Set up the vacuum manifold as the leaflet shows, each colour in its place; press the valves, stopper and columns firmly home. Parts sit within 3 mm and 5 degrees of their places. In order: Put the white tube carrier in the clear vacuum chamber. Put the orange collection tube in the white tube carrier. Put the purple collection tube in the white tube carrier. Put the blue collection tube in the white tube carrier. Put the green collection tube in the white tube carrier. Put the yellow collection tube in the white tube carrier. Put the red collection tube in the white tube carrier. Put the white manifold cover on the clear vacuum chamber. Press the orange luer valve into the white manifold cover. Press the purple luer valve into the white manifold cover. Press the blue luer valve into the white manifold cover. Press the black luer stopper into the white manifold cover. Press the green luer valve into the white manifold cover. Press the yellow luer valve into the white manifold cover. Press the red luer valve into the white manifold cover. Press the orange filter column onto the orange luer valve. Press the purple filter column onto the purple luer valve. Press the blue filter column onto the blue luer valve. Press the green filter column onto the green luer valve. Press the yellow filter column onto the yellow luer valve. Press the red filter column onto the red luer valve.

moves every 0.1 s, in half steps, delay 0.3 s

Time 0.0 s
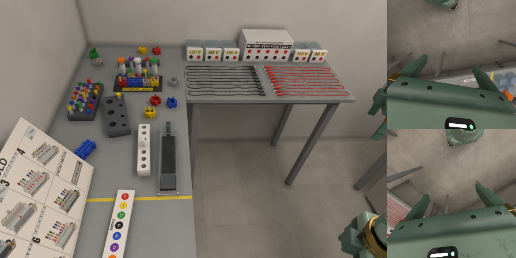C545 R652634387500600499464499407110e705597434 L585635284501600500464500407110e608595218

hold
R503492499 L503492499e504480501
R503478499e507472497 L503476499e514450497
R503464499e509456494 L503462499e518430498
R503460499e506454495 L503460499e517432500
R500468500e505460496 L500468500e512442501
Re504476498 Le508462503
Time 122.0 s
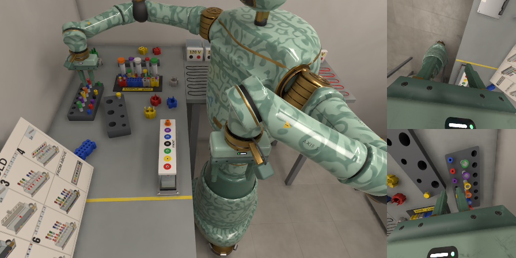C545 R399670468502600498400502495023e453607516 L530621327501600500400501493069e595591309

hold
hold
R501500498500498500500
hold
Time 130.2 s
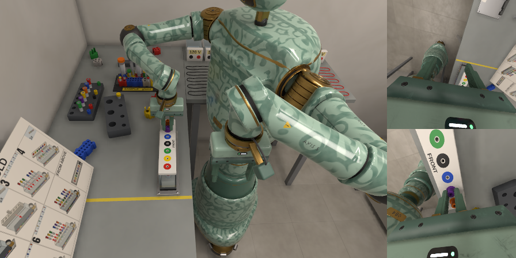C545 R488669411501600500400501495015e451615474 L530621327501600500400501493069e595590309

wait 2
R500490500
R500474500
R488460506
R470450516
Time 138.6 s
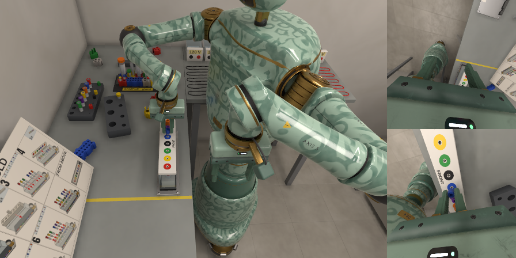C545 R489664402501600500400501495015e453611466 L530621327501600500400501493069e595591309

R500504500
R499510502
R499514502
R500514500
R500508500
hold
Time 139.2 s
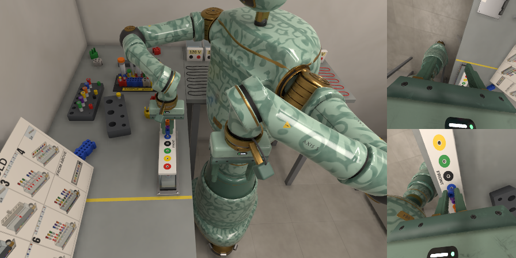C545 R488666403501600500400501495015e453613466 L530621327501600501400501493069e595591309

R500502500
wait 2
R500510500
R500520500
R500524500
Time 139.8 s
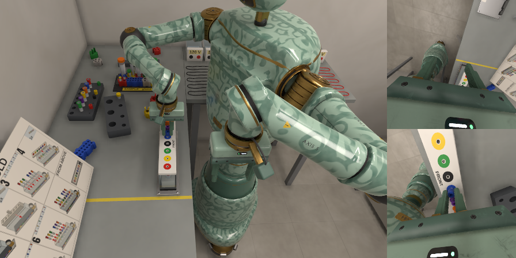C545 R489667403501600500400501495015e453613466 L530621327501600500400501493069e595591309

R500526500
hold
hold
R500508500
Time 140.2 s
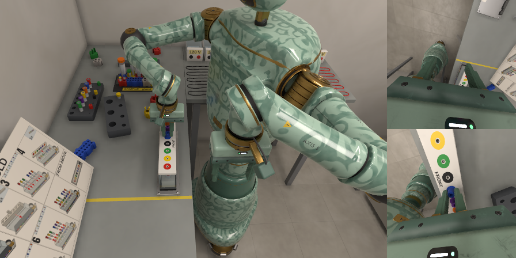C545 R489669403500600499400500495015e453615466 L530621327501600500400501493069e595591309

R500502500
R500500500
hold
hold
R502500501500498500510
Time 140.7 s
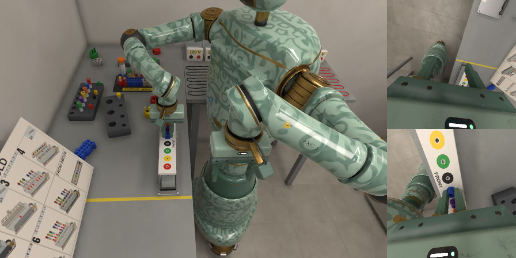C545 R488670402501600500400501495015e453615466 L530621327501600500400501493069e595591309

R502500501500498500508
R500500500500500500500
hold
hold
hold
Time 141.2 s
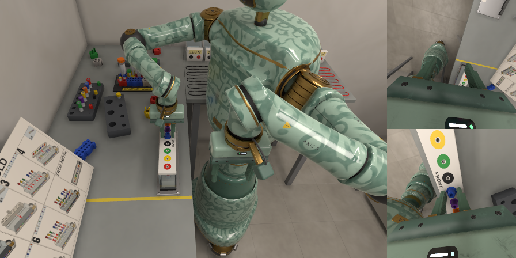C545 R489670402501600500400501494023e453615466 L530621327501600500400501493069e595591309

R501488503
R501472503
R489456509
R467450526
R445462547
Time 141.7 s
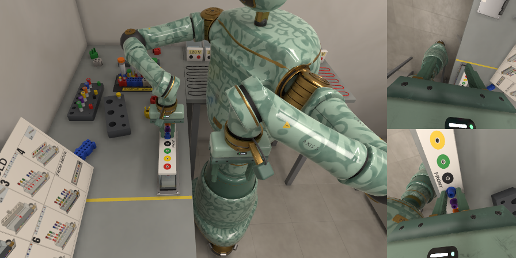C545 R488668403501600500400501495023e453613467 L530621327501600501400501493069e595591309

R428482565
R418496572
R417502574
R414502575e502498596
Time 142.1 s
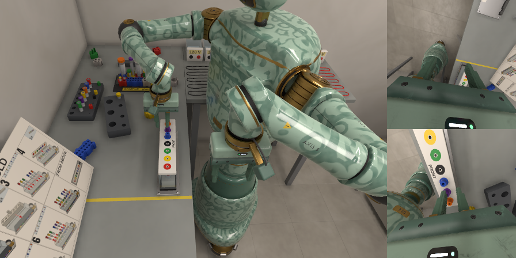C545 R480659409501600499400501494023e450607479 L530621326501600501400501493069e595591309

R417500574
R417500574
R417502574
R414500575
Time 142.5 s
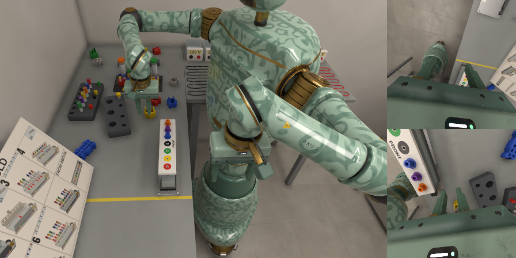C545 R461660425501600499400501494023e449606499 L530621327501600501400501493069e595590309

R414500575
R416502573
R416502573
R416500573
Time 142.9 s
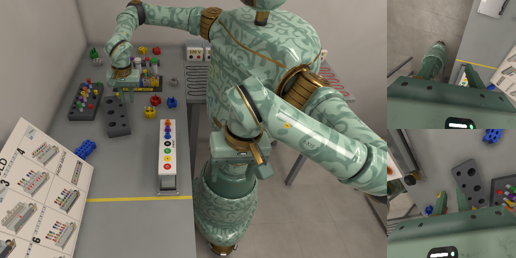C545 R443660440501600498400501494023e453604514 L530621327501600501400501493069e595591309

R417500574
R417500574
R417500574500500500500
R417508571
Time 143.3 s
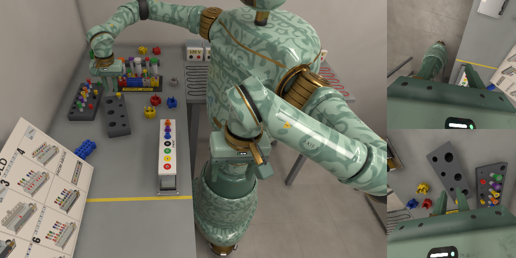C545 R425660455501600498400501494023e456603522 L530621327501600501400501493069e595590309

R421522569
R435542555
R461566536
R481572516
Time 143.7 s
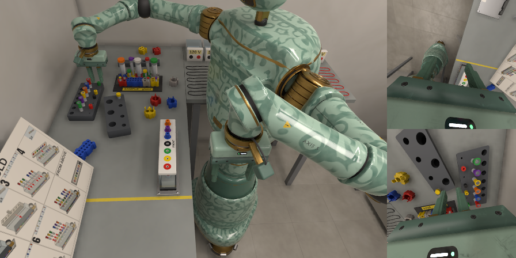C545 R406662470502600497400502494023e456604523 L530621327501600500400501493069e595590309

R495554504
R498530499
R501512498
hold
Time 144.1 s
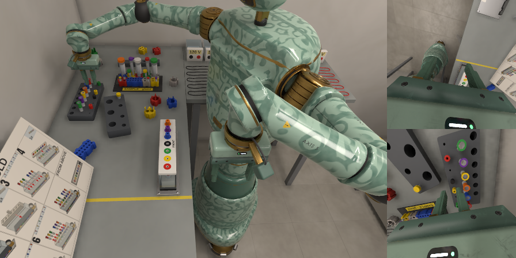C545 R398675477502600498400501494023e455609521 L530621327501600500400501493069e595590309

hold
hold
hold
R500514500
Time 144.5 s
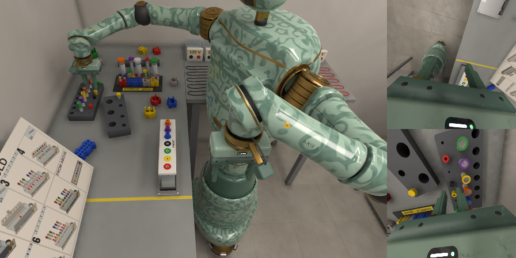C545 R398677477501600498400501495023e455610521 L530621327501600500400501493069e595590309

R500532500500498500500
R500546500
R500550500
R500542500
R502530501
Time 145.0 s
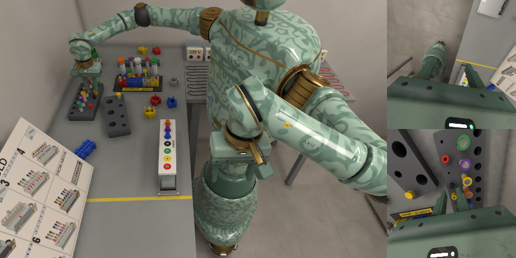C545 R398685477501600498400501494023e455613520 L530621327501600500400501493069e595590309

R502516501
hold
hold
hold
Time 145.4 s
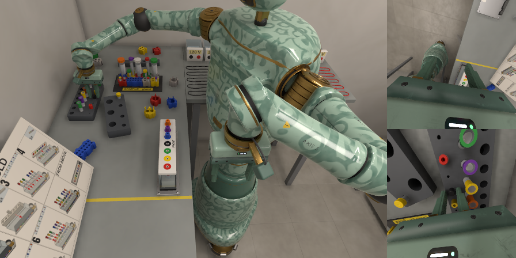C545 R398690477501600498400501494023e455616518 L530621327501600500400501493069e595590309

R500498500500500500477
hold
hold
hold
hold
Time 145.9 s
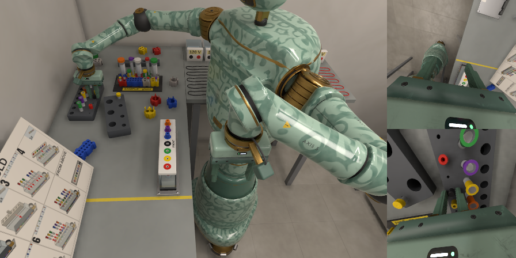C545 R398690477501600498400501494012e455616518 L530621327501600500400501493069e595590309

hold
R502488501
R502470501
R500446500
R500424500
R501412498
R501406498
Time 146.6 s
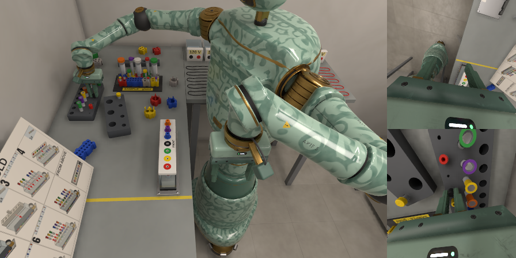C545 R398686477501600498400501494012e455613520 L530621327501600500400501493069e595590309

R514406487
R533412470501502498500
R552432449
R572464431
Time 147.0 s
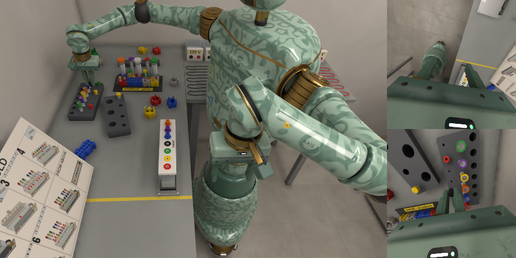C545 R398667477501600498400500494012e456605522 L530621327501600500400501493069e595590309

R581486422
R585494420
R585496420
R586498418
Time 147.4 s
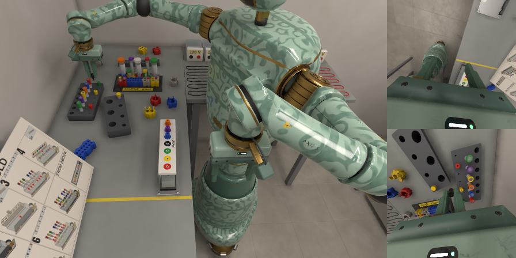C545 R411655465501600499400501494012e456601522 L530621327501600500400501493069e595590309

R586496418
R586496418
R585496420
R583496422
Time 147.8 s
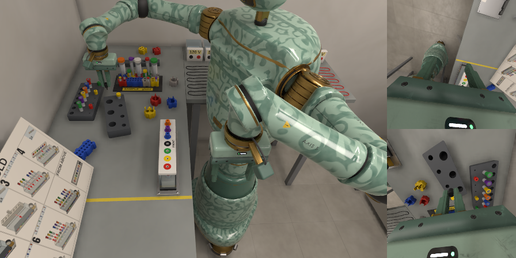C545 R429654449501600499400501494012e453601516 L530621327501600500400501493069e595590309

R583496422
R583496422
R583496422
R583496422500500500500
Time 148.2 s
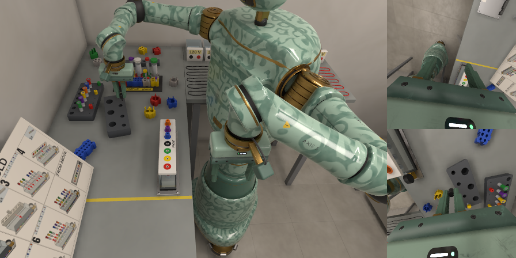C545 R447654432501600499400501494012e450602503 L530621327501600500400501493069e595590309

R583496422
R583496422
R583496422
R583496422
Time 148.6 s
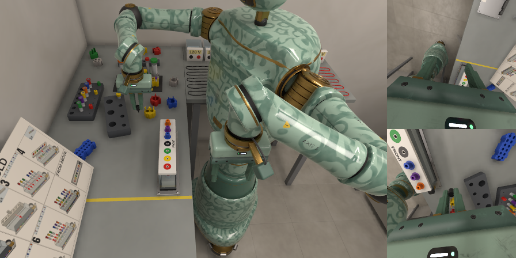C545 R466653416501600500400501494012e449602484 L530621327501600500400501493069e595590309

R571514432
R550546452
R527560475
R510552492
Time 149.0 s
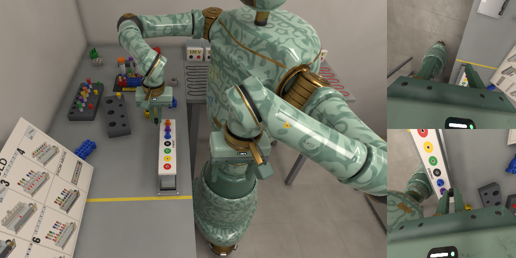C545 R484652399501600501400501494012e454603463 L530621327501600500400501493069e595590309

R502532501
hold
R500502500
R500500500
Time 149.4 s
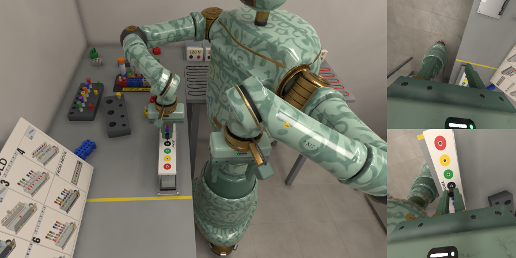C545 R489663394501600500400501494012e455610459 L530621327501600500400501493069e595590309

hold
hold
R501504503
R502510501
R502514501e502516501
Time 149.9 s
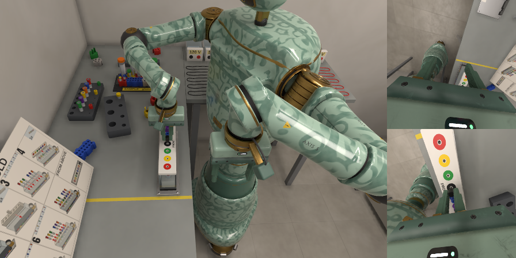C545 R489664394501600500400501494012e455610459 L530621327501600501400501493069e595590309

R500514500
hold
hold
hold
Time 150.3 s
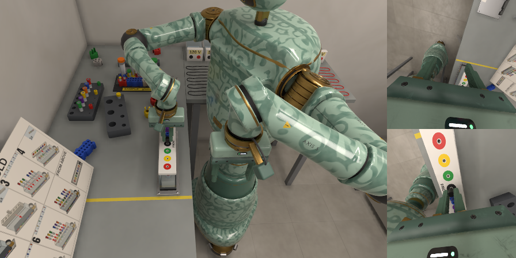C545 R489667394502600500400502494012e456613459 L530621327501600501400501493069e595590309

R502506501
R501512503
R501514503
R500514500
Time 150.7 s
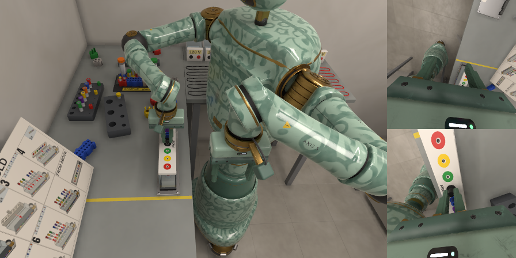C545 R489668394501600500400501494012e456613459 L530621327501600500400501493069e595590309

R502516501
R502520501
R502520501
hold
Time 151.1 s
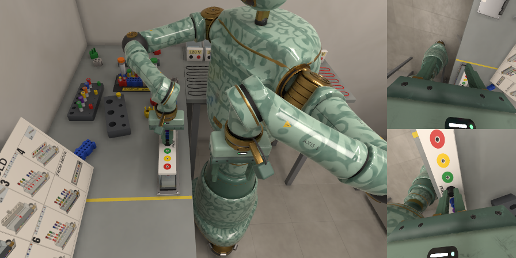C545 R489669395501600499400501494012e456614460 L530621327501600500400501493069e595590309

R502512501
R502506501
R502504501
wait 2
R500500500
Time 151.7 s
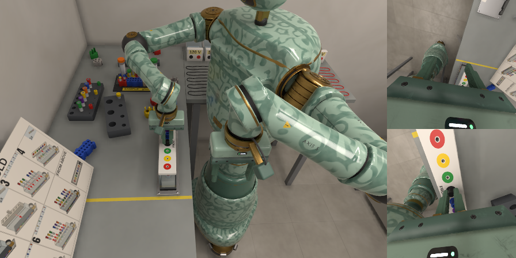C545 R489669395501600500400501494012e456614460 L530621327501600500400501493069e595590309

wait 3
R500500500500500500511
hold
hold
R502498501
hold
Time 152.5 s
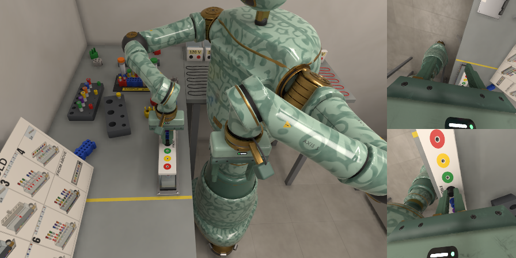C545 R489669394501600500400501494023e456614460 L530621327501600500400501493069e595590309

hold
R502494501
R500478500
R493462510
R477454530500502500500
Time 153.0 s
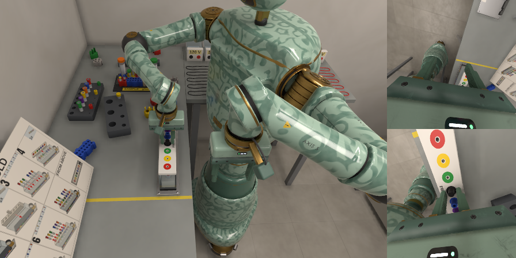C545 R489669394501600500400501494023e456614459 L530621327501600500400501493069e595590309

R459460552500504500500
R443476572500508500500
R432494584500508500500
R430500588500508500500
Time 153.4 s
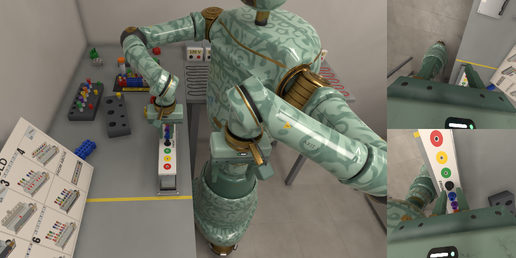C545 R486661398501600500400501495023e453608466 L530621326501600501400501493069e595590309

R429502589500508500500
R430502588502508501500e500500602
R429502589503508499500
R430500588503508499500
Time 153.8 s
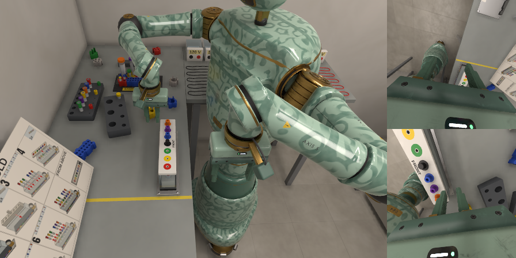C545 R471660416501600499400501501023e449607489 L530621327501600501400501493069e595590309

R429500589500508500500
R430502590500508500500
R431502589502508501500
R430500588502508501500
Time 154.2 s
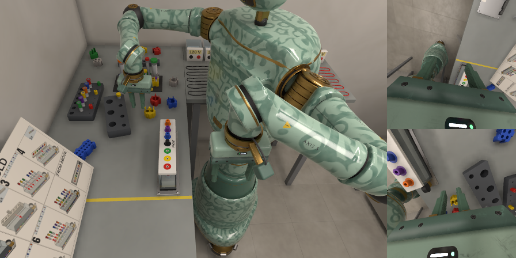C545 R455660434501600499400502507023e451606510 L530621327501600501400501493069e595590309

R428500586502508501500
R430500588502508501500
R430500588500508500500
R430500588500508500500
